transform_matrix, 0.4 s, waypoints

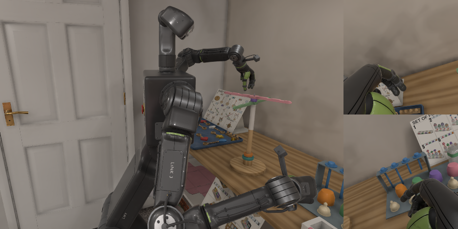R 398 -254 971, 19 85 -49, 98 -19 4, 47, tips 15 4 125, 16 89 126, 6 43 74, -10 40 66, -21 39 60. L 511 334 1192, 9 5 -100, -80 -59 -10, 42, tips 15 -18 125, 24 -75 126, 6 -75 125, -10 -40 66, -21 -39 60. Base. Camera -79 -857 1383, 13 95 -27, 99 -14 0
right matrix: 0.062 0.980 0.187 0.398 0.491 -0.193 0.850 -0.254 0.869 0.039 -0.493 0.971; gripper: 0.047; thumb: 0.015 0.004 0.125; index: 0.016 0.089 0.126; middle: 0.006 0.043 0.074; ring: -0.010 0.040 0.066; little: -0.021 0.039 0.060
left matrix: 0.594 -0.799 0.088 0.511 -0.804 -0.593 0.047 0.334 0.015 -0.099 -0.995 1.192; gripper: 0.042; thumb: 0.015 -0.018 0.125; index: 0.024 -0.075 0.126; middle: 0.006 -0.075 0.125; ring: -0.010 -0.040 0.066; little: -0.021 -0.039 0.060
base: 0.000 0.000 0.000

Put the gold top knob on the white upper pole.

right matrix: 0.063 0.980 0.186 0.397 0.489 -0.193 0.850 -0.254 0.870 0.038 -0.492 0.971; thumb: 0.016 0.004 0.125; index: 0.015 0.089 0.126; ring: -0.010 0.040 0.065
left matrix: 0.861 -0.502 0.075 0.534 -0.507 -0.860 0.064 0.421 0.032 -0.093 -0.995 1.068; middle: 0.005 -0.075 0.125
